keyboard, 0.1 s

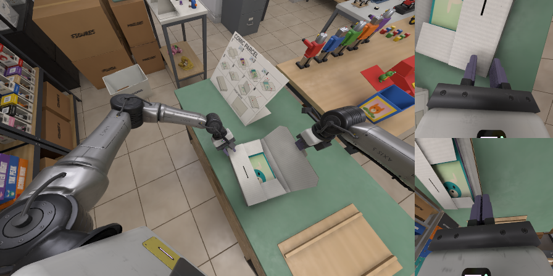R 374 509 213, -6 100 -3, 95 7 31, 1. L 110 641 240, 49 76 -43, -85 31 -42, 28. Base. Camera 1529, 0 90 43, 100 0 0

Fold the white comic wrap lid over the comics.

R> a16 r3 s5 i1 e1 l2 x1 L> x1
